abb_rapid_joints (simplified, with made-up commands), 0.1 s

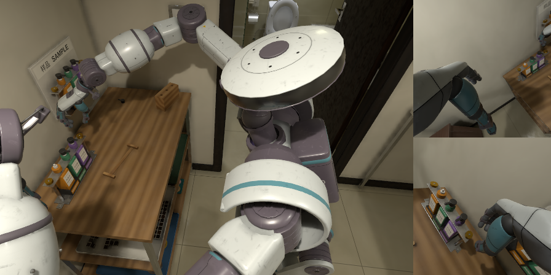R joints 137 44 -122 91 87 -35 20, 870 -206 1032, 9 -5 -99, 86 50 5, 37, tips 21 29 153, 34 87 154, 9 87 155. L joints 100 57 -30 121 73 -113 46, 607 307 1306, 0 0 -100, -100 0 0, 119, tips 21 14 152, 30 -130 154, 6 -130 154. Torso joints 453. Base. Camera 157 497 1761, 14 -70 -70, -98 -20 1
T_ROB_R: MoveAbsJ [136.9,43.9,-122.4,91.1,86.8,-35.3,20.3], v10, fine, tool0;
T_ROB_R: g_MoveTo 37.5;
T_ROB_R: Set_thumb [21.1,29.0,153.0];
T_ROB_R: Set_index [33.8,86.7,154.5];
T_ROB_R: Set_middle [9.0,87.0,154.6];
T_ROB_L: MoveAbsJ [100.0,56.6,-29.5,121.0,72.6,-113.2,46.4], v10, fine, tool0;
T_ROB_L: g_MoveTo 119.0;
T_ROB_L: Set_thumb [21.5,13.7,151.9];
T_ROB_L: Set_index [29.9,-129.6,153.6];
T_ROB_L: Set_middle [5.8,-130.1,154.5];
Set_torso [453.4];
Set_base [0.0,0.0,0.0];

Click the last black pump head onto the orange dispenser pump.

T_ROB_R: MoveAbsJ [135.2,47.0,-121.7,92.0,74.4,-40.3,40.1], v300, fine, tool0;
T_ROB_R: g_MoveTo 37.2;
T_ROB_R: Set_thumb [21.0,28.4,152.9];
T_ROB_R: Set_index [33.8,86.5,154.5];
T_ROB_R: Set_middle [9.0,87.8,154.6];
T_ROB_L: MoveAbsJ [99.6,56.7,-29.6,121.2,72.5,-113.0,46.4], v20, fine, tool0;
Set_torso [455.6];
Set_base [0.1,-0.1,0.0];
